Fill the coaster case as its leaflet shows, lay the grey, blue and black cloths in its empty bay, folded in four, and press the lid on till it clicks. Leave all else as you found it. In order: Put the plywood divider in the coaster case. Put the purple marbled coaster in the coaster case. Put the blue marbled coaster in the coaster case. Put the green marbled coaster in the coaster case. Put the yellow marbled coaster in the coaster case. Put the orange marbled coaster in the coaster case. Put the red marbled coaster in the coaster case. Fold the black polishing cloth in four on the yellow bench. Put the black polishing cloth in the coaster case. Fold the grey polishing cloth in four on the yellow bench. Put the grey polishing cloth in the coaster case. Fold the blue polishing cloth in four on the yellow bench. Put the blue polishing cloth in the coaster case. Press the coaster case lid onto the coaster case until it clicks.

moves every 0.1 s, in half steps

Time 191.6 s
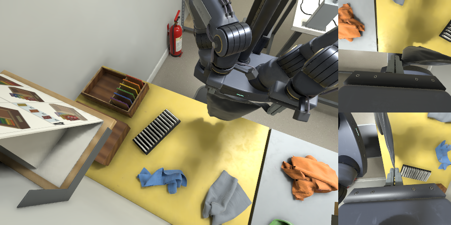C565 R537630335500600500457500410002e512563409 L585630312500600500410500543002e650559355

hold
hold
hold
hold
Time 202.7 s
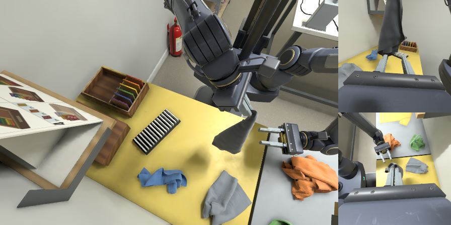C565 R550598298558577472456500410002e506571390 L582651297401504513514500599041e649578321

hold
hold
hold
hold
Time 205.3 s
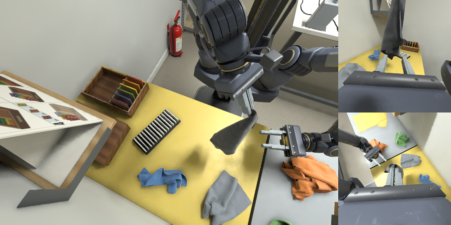C565 R551598298542577451424500435002e511564404 L582649293401505511511500599041e649577322

R500498503500524500500 L498494496499498499500
R500500503500524500500 L498494496
R500500503500524500500 L500494494
R502498504500526500500 L500494494501498499500
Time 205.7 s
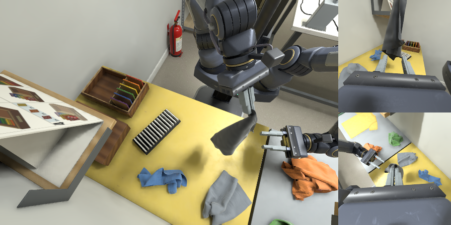C565 R551598299533577445414500449002e514562407 L582648292401506510510500599041e649576323

R502498504500526500500 L500494494
R502496504499524499500 L498494496
R502498504500524500500 L498494496499498499500
R500500503500524500500 L497494495
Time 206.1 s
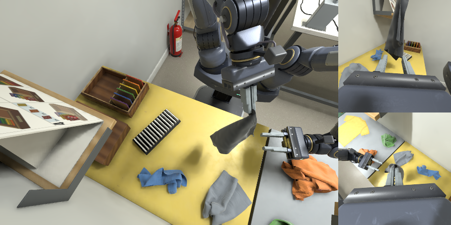C565 R551598299523576440406500466002e516561409 L581647290401507509509500600041e649575324

R500500503500524500500 L500494494
R501498501500524500500 L500496494500498500500
R503498503500526500500 L500496494
R502498504499526501500 L498494496500498497500
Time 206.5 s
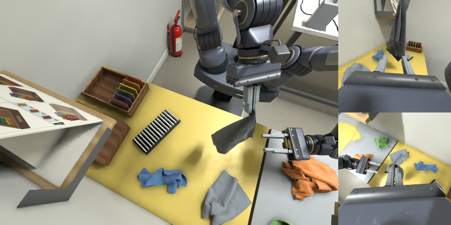C565 R552598299512577437402501482002e519560410 L581646289401507508508500600041e649575324

R502498504499524501500 L498494496
R502498504500522500500 L498494496
R500500503500520500500 L500496497500498500500
R500498503500516500500 L500496497
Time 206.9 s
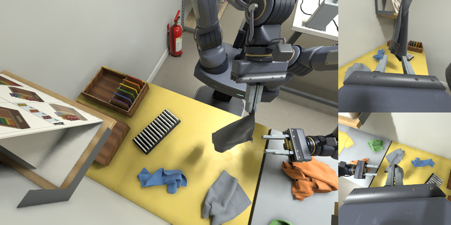C565 R552598299501576435400500498002e521559409 L581646287401508507507500600041e649575325

L500496500
hold
hold
hold
hold
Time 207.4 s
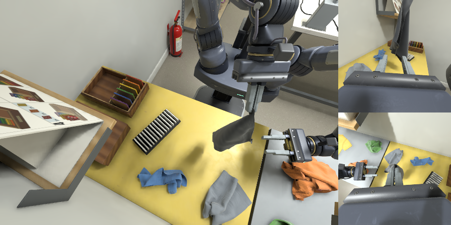C565 R552598299499577436400500502002e522559409 L581645287401508506506500600041e649575325

hold
hold
hold
hold
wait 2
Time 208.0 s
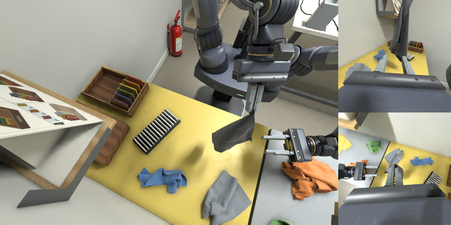C565 R552598299499577436400500502002e522559409 L581645287401508506506500600041e649575325

hold
hold
hold
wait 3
L499496504503496500500
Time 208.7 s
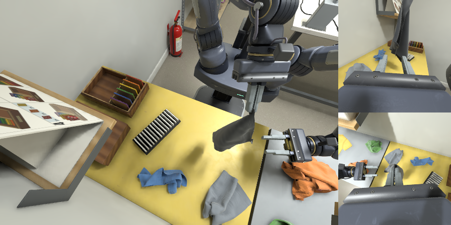C565 R552598299499577436400500502002e522559409 L581645287401508506506500600041e649575325

L496494504507492498496
L493490507514488496500
L493490507518484497494
L493488507518482497500
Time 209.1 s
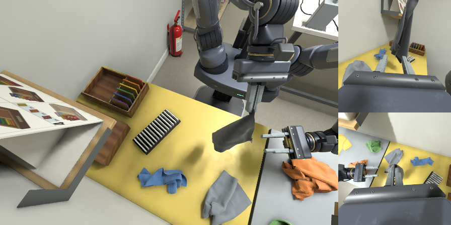C565 R552598299499577436400500502002e522559409 L580644288400510499498491600038e650572329

L493488507520480496494
L494488510520480496500
L494488510520482496500
L493488507520482496500
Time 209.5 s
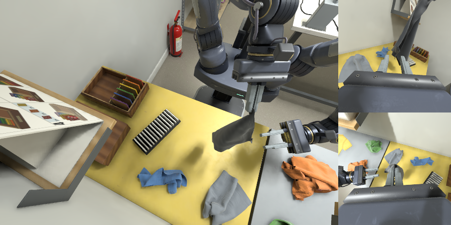C565 R552598299499577436400500502002e522559409 L579642289401513488486479597032e651568336

L493488507520482496496
L494490510518482497500
L494490510518482497500
L493488507521482497500
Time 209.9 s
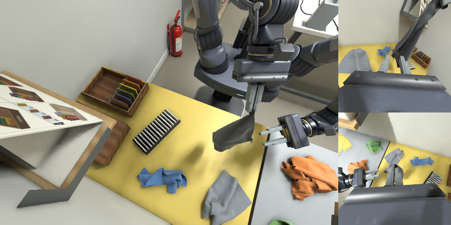C565 R552598299499577436400500502002e522559409 L577640291404518477472465589028e653564343

L493488507520482496495
L495490509520482496500
L495490512518482497500
L495488509518480497500
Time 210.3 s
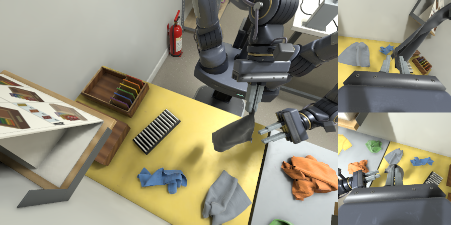C565 R552598299499577436400500502002e522559409 L576638292409524467459454579023e655562351

L495490509518482497497
L495492509515486498500
L496494507513490498500
L499496504507494498500
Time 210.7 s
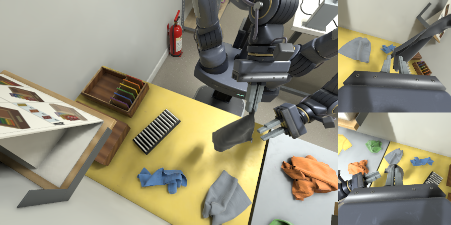C565 R552598299499577436400500502002e522559409 L575637293413529461451447569020e658560357

hold
hold
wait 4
L494500500
L490502499
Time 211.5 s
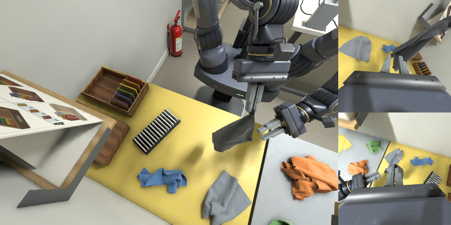C565 R552598299499576436400500502002e522559409 L575637293414530460450445567020e658560358

L483506495
L481508494
L477508493
L477508493
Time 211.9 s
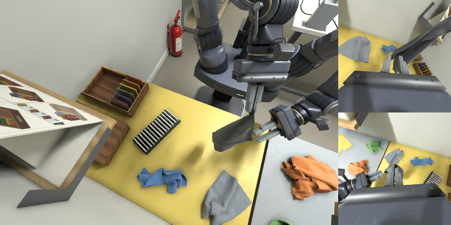C565 R552598299499577436400500502002e522559409 L571638291414530460450445567020e655561353

L478508494
L478508494
L483506495
L487504497
